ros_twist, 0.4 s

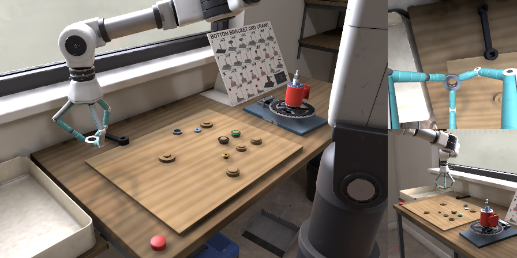R 625 -174 61, 1 0 -100, -87 -49 -1, 33, tips 0 -22 166, 19 10 167, -21 12 167. Base. Camera 72 459 532, 33 -82 -46, -93 -38 0

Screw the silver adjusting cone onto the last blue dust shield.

twist: {linear: {x: -0.153, y: -0.175, z: 0.062}, angular: {x: -0.01, y: -0.01, z: 0.47}}
gripper: {position: 0.018}
thumb: {thumb_x: 0.000, thumb_y: 0.000, thumb_z: 0.000}
index: {index_x: 0.000, index_y: 0.000, index_z: 0.000}
middle: {middle_x: 0.000, middle_y: 0.000, middle_z: 0.000}
cmd_vel: {linear: {x: 0.000, y: 0.000}, angular: {z: 0.000}}
